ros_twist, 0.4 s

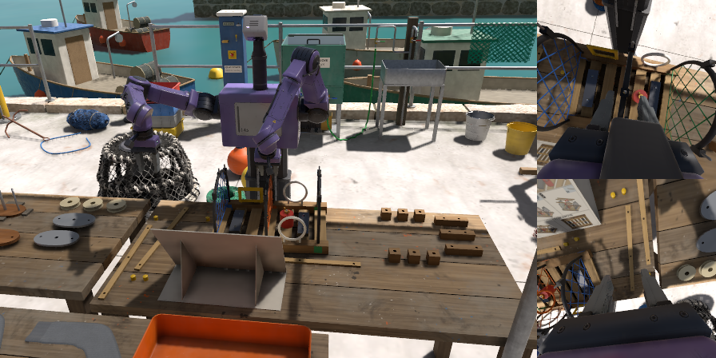R 487 -353 346, 0 0 -100, -1 -100 0, 50. L 353 72 282, -50 -4 -87, -4 100 -2, 44. Base. Camera 1839 289 1033, -88 -13 -46, -13 99 -2

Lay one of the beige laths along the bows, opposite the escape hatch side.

right_twist: {linear: {x: 0.000, y: 0.000, z: 0.000}, angular: {x: 0.00, y: 0.00, z: 0.00}}
right_gripper: {position: 0.050}
left_twist: {linear: {x: 0.127, y: 0.067, z: -0.018}, angular: {x: 0.04, y: -0.18, z: 0.57}}
left_gripper: {position: 0.044}
cmd_vel: {linear: {x: 0.000, y: 0.000}, angular: {z: 0.000}}
